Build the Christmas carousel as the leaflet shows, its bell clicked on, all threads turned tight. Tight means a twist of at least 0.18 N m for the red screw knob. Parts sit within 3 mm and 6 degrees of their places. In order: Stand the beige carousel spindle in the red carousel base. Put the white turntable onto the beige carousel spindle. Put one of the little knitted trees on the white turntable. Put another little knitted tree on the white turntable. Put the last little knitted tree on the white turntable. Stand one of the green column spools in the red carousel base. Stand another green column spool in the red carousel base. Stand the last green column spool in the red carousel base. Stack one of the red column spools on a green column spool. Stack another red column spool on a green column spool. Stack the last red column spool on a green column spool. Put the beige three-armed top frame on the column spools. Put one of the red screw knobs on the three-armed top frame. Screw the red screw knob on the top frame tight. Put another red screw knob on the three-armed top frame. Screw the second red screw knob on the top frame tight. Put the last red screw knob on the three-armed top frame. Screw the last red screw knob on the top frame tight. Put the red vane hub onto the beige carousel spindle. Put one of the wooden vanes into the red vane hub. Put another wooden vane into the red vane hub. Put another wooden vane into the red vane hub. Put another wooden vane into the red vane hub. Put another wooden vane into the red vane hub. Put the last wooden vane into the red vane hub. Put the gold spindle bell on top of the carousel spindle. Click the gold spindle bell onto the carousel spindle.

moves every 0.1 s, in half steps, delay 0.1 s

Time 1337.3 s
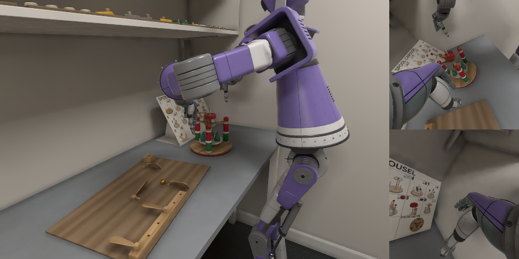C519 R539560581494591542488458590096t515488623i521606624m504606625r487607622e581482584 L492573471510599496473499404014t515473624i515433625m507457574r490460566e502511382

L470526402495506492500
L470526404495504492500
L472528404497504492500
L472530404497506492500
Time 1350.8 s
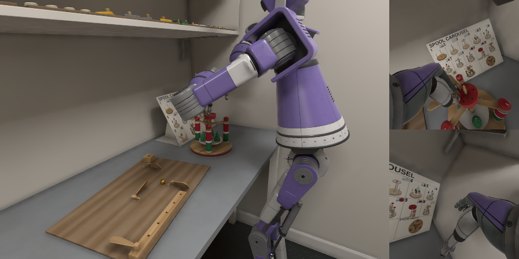C519 R539555581494591542488458590096t515488623i521606624m504606625r487607622e583479584 L510572525517596521579500439003t515466624i516441626m507455563r490456555e492538430

R500482500 Lt500502500i500498500
L500496500t500503500i499497500
L500480500t500501500i499497500m500500502r500501502
L500460500m500503504r500501505
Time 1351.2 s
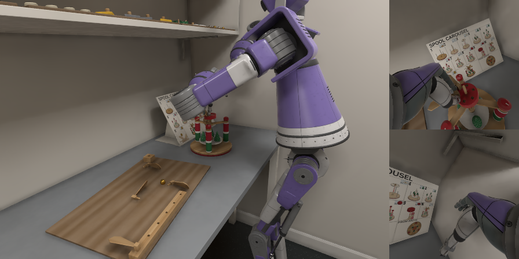C519 R539552581495591542488458590096t515488623i521606624m504606625r487607622e584477584 L510571525517596522579500439007t514469624i515438626m507455563r490457556e492537430

L500454500i500499500m499501507r500501505
L500456500t500501500m499500504r500501505
L500456502m500500503r500501505
L500458500m500500502r500501504
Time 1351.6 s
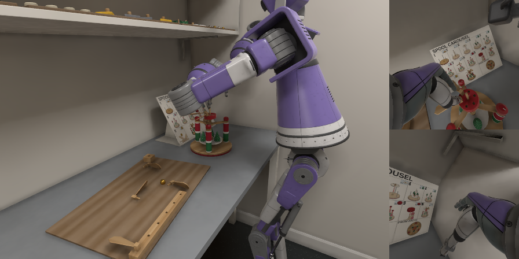C519 R539552581495591542488458590096t515488623i521606624m504606625r487607622e584477584 L510561525517596522579500439008t515469624i515437626m506457569r490458563e490533433

L500474500m500500502r500501503e492482506
Lm500500502r500501502
L500500500m500500502
Lm500500502
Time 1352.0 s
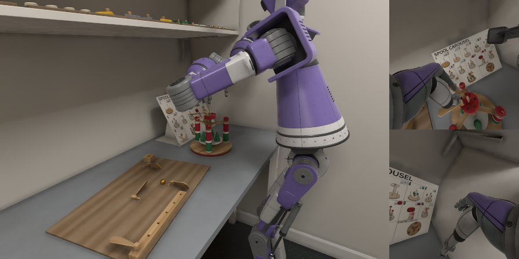C519 R539552581495591542488458590096t515488623i521606624m504606625r487607622e584477584 L510557525517596521579500439008t514470624i515437626m506457572r490460566e489531434

Lm500500502
B499503500
Lm500499502 B498509500
B497515500
B496521499
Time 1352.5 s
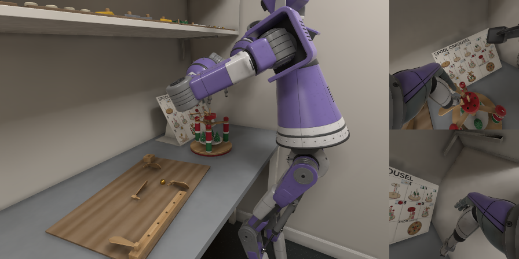C519 R538553579494591542488458590096t515488623i521606624m504606625r487607622e583477581 L510558523517596521579500439008t514470624i515437626m507457574r490460566e488531430

B494526499
B493530499
B493532500
B493534500
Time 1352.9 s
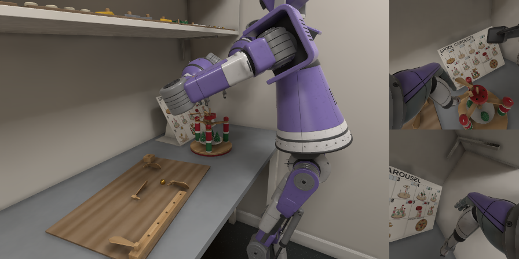C519 R534552567495591542488458590096t515488623i521606624m504606625r487607622e579477569 L505557512517596521579500439008t514470624i515437626m507456574r490460566e483531418

B492535499
B492534499
B493532499
B494529500
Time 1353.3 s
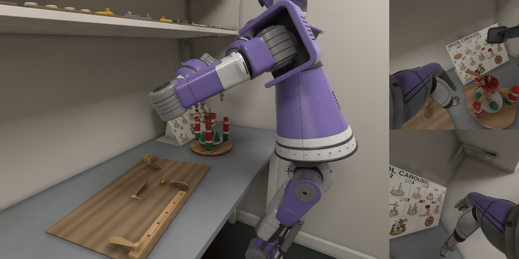C519 R529552552495591542488458590096t515488623i521606624m504606625r487607622e574477554 L500557497517596521579500439008t514470624i515437626m507456574r490460566e478531404

B495525500
B496520500
B497515499
B498509500
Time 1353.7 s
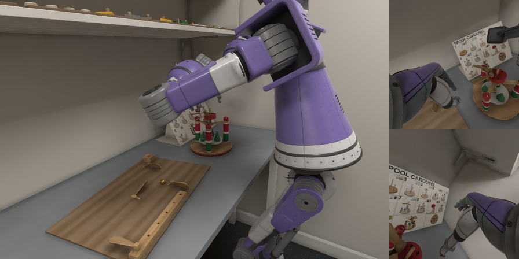C519 R525552542495591542488458590096t515488623i521606624m504606625r487607622e570477545 L496557487517596521579500438008t514470624i515437626m507456574r490460566e474531395

hold
hold
R517502513 L487492485498494500500i500499500
R534502524 L471486460496488498500t501504500i500496500
